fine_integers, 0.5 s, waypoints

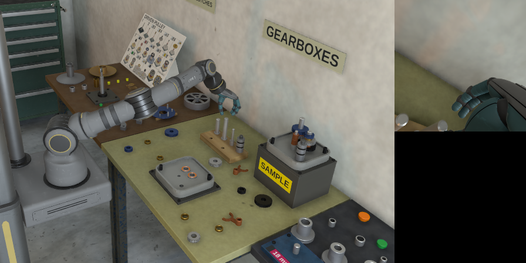R 693 -11 145, 0 1 -100, 94 -35 0, 28, tips 13 19 105, 20 60 105, 5 60 105. Base. Camera -259 -1198 947, 49 71 -51, 84 -54 6
69335,-1085,14529,-25744,-17916,-53,2845,1262,1866,10462,1979,5958,10530,516,5985,10500,0,0,0

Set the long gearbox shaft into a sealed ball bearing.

69305,-1040,10966,-25745,-17914,-51,2874,1311,1873,10450,1984,5976,10534,513,5973,10499,-19,1,-2
